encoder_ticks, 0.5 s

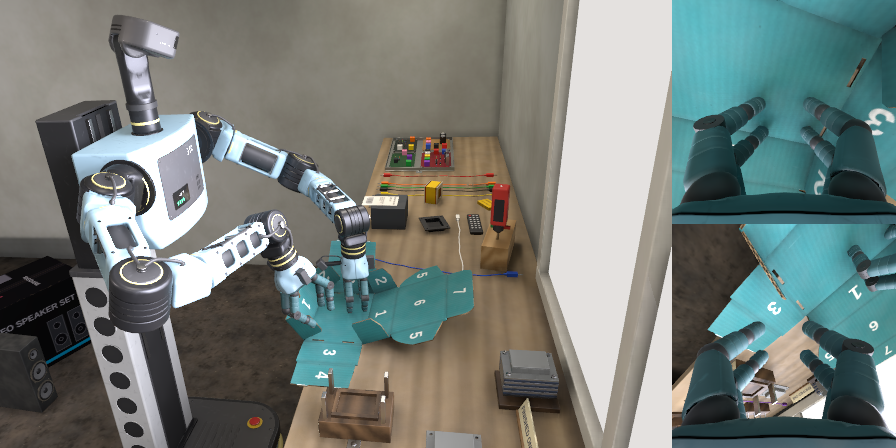R joints 69 56 -85 129 54 -77 27, 433 -144 114, 36 10 -93, 60 73 31, 38, tips 18 -27 131, 19 27 131, -19 27 131, -19 -27 131. L joints 60 17 -77 77 61 -87 -19, 489 49 17, 0 0 -100, -24 97 0, 38, tips 19 27 131, 19 -27 131, -19 -26 131, -19 27 131. Torso joints 650. Base. Camera 686 -1113 776, -18 89 -42, 98 17 -6
2832,2682,1086,3511,2665,1177,2351,38,18,-27,131,19,27,131,-19,27,131,-19,-27,131,2727,2243,1175,2927,2744,1058,1835,38,19,27,131,19,-27,131,-19,-26,131,-19,27,131,650,0,0,2048

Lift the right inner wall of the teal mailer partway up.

2591,2837,880,3627,1846,1147,2701,38,18,-26,131,19,26,131,-19,26,131,-19,-26,131,2720,2238,1170,2914,2739,1070,1832,36,19,25,131,19,-27,131,-19,-29,132,-19,26,132,650,0,0,2048
